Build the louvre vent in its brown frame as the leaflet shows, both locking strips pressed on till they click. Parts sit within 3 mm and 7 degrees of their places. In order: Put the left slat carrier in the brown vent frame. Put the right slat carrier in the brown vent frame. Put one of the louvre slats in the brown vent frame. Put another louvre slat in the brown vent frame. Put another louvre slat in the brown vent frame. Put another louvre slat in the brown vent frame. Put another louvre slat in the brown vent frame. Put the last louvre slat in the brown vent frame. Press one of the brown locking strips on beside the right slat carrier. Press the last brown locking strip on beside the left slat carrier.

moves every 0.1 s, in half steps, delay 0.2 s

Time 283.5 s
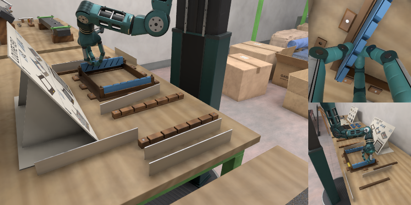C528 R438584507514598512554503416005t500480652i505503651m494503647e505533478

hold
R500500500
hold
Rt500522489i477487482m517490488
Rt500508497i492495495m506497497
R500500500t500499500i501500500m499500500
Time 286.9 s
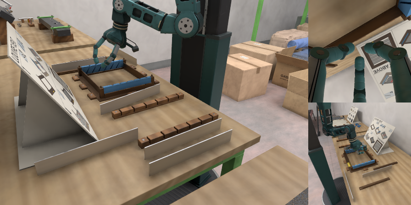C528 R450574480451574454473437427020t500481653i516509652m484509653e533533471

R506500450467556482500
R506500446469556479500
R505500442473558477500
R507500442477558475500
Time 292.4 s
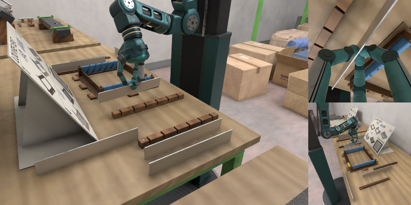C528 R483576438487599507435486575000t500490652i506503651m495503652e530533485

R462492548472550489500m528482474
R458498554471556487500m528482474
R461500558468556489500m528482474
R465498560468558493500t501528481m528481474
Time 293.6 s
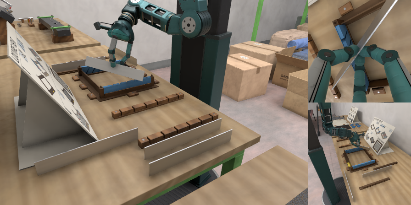C528 R465570468477592467534539585000t500490652i506503651m495503652e537531461

R470516547482552507500t501528481m527481475
R473524527488536503500t501528481m527481475
R476528507494520502500t501528481m527481475
R486520499t501528481m527480475
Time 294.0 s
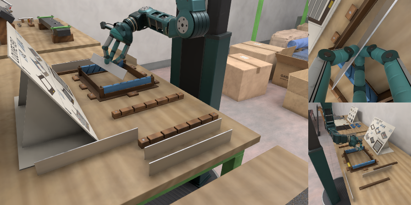C528 R457573481455583467565555552000t500490652i506503651m495503652e534531456

Rt501528481m527480475
R500500500t501528481m526480475
Rt501528481m526480475
Rt501528481m526480475
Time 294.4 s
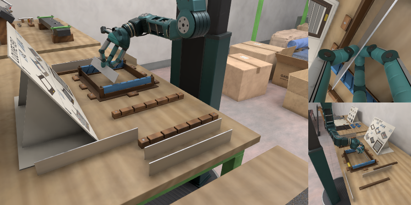C528 R454576482452582469569557544000t500490652i506503651m495503652e534531457

R498502498498500504500t501528481m526480475
R496506498498500506500t501528481m526480475
R494510498t501528481m526480475
R492512496t501528481m526480475
R490514494t501528481m526480475
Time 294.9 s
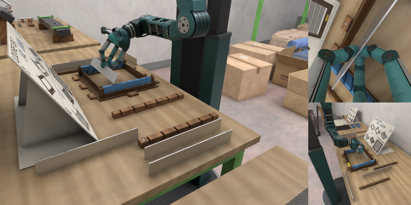C528 R454577482451581468568559544000t500490652i506503651m495503652e534531456

R490516494t501528481m526480475
R486522491t501528481m526480475
R482528489t501528481m526479475
R482528489t502528481m526479475
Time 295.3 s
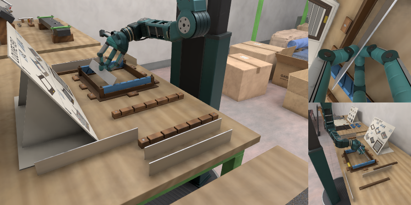C528 R452580480450581468567559544000t500490652i506503651m495503652e535531458

R486524491t502528481m525479476
R492514496t502528481m525479476
Rt502528481m525479476
Rt502528481m525479476
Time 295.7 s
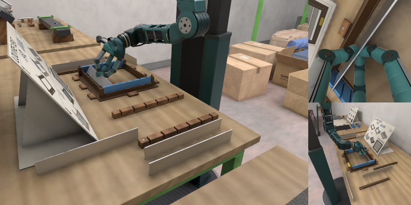C528 R448586478450581468568559544000t500490652i506503651m495503652e535531461

Rt502528481m525479476
Rt501522486i478487482m521485483
Rt500508496i492495495m507494495
Rt500499500i501500500m499500500
Rt500499500
Rt500499500i501501500m499501500
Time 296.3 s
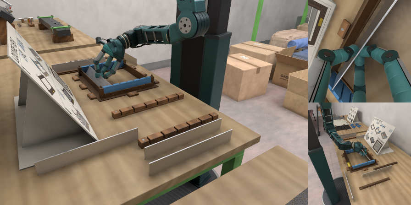C528 R448586478450580468567559544000t500489652i506503651m494503652e535532461

Rt500499499i502501499m498501499
Rt500496499i504502500m495503499
Ri506503501m493504500
Rt500497500
Rt500500501m497502501
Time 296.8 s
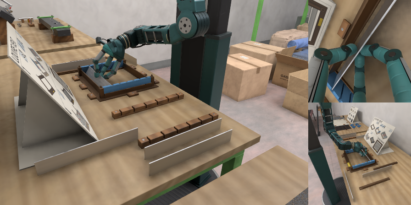C528 R448586478450580468567559544006t500486652i509505651m491505652e535532461

R502498500
R508486504t500501500
R514470509t500498499i503502500m498501500
R514452505500498496500t500497500
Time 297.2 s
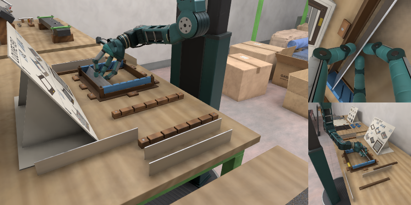C528 R448586478450580468567559544015t500484653i513508652m486508652e535531461

R510444492502492492500
R518458465506480490500t500499500
R527478437511468488500
R538490410515456485500
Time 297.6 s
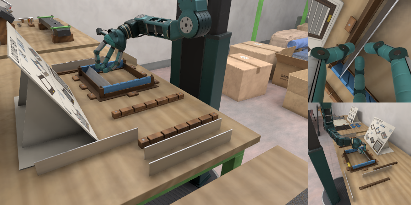C528 R451576478454583468568556548020t500481653i516509652m484509652e536531459

R543494396519450481500
R543496388519446477500
R543496386517444477500
R543496388513444479500
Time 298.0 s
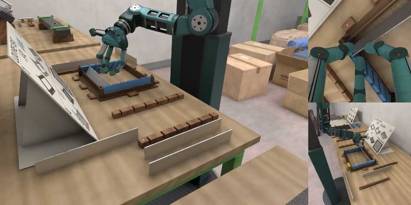C528 R460574459476591467554541573020t500481652i516510652m484509652e544530464

R547498388511446480500
R557500390511450484500
R567500395510452492500
R575500401508456498500
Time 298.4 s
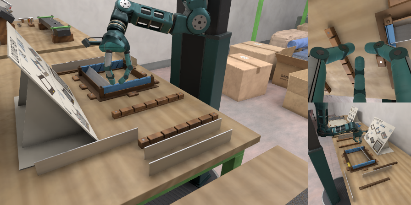C528 R471574436502596474526525593020t500481652i516510652m484509652e540532479

R580500406506460502500
R584500410506462506500
R588500410506464508500
R588500412506464508500
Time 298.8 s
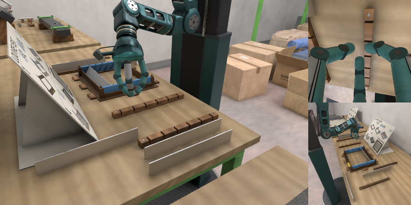C528 R488574416508598483496517598020t500481652i516510652m484509652e531533486

R588502412508464508500
R588502412510466506500
R590502412510466506500
R580502420510468504500
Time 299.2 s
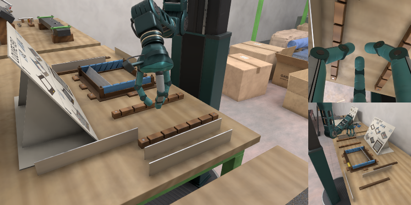C528 R506575398504600491469509595020t500481652i516510652m484509652e521534482

R567506429508470504500
R544518450506480504500
R521526475504490502500
R506518492500496500500
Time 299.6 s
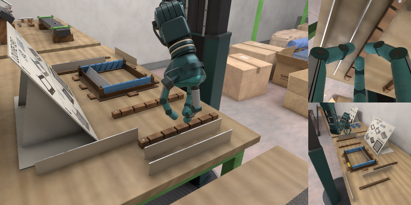C528 R522576383501600499449501586020t500481652i516510652m484509652e517534464

R500506498
hold
hold
hold
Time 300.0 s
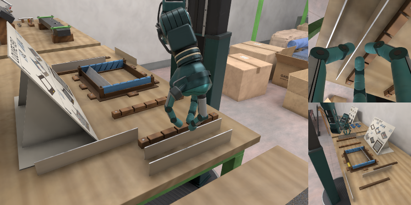C528 R524579381500600500446500584020t500481652i516510652m484509652e518533461

hold
R500500498
hold
hold
hold
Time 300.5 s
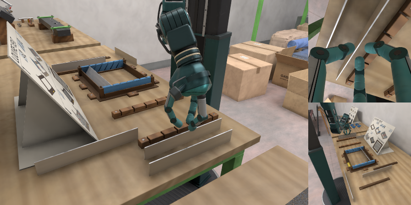C528 R524579381500600500446500584020t500481652i516510652m484509652e518533461

R500514500
R500526500
R500532502
R498530502
R500520502
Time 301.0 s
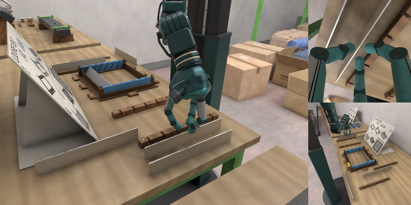C528 R524581381500600500446500584020t500481652i516510652m484509652e518533461

R500508500500500500500
hold
Rt500502500i499499500m502499500
Rt500505500i497498500m504498500
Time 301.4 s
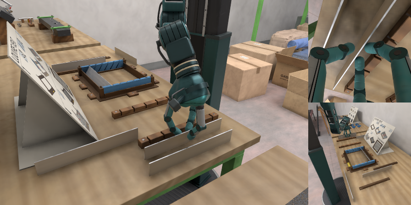C528 R524586381500600500446500584020t500481652i516510652m484509652e518533462

hold
Rt500505500i497498500m504497500
Rt500505500i496498500m504497500
Rm504497500
Rt500505500i496498500m505497500
